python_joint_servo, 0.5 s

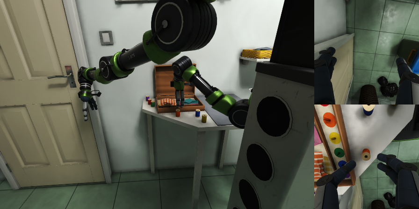R joints -49 26 101 -30 -98 -143, 480 150 868, 0 0 -100, -100 1 0, 46, tips 0 -32 146, 12 31 147, -12 31 147. L joints 42 64 21 -28 -115 -47, 529 683 818, 0 0 -100, -100 0 0, 126, tips 0 75 145, 12 -74 147, -12 -74 147. Torso joints 494. Base. Camera -313 316 1200, 92 -5 -39, -7 -100 -4
right.servo_j([-0.848, 0.453, 1.770, -0.517, -1.702, -2.489])
right.gripper.move(0.046)
right.move_thumb(0.000, -0.032, 0.146)
right.move_index(0.012, 0.031, 0.147)
right.move_middle(-0.012, 0.031, 0.147)
left.servo_j([0.726, 1.123, 0.372, -0.490, -2.007, -0.818])
left.gripper.move(0.126)
left.move_thumb(0.000, 0.075, 0.145)
left.move_index(0.012, -0.074, 0.147)
left.move_middle(-0.012, -0.074, 0.147)
torso.move(0.494)
base.move(0.000, 0.000, 0.000)

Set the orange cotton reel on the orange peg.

right.servo_j([-0.843, 0.415, 1.709, -0.510, -1.614, -2.444])
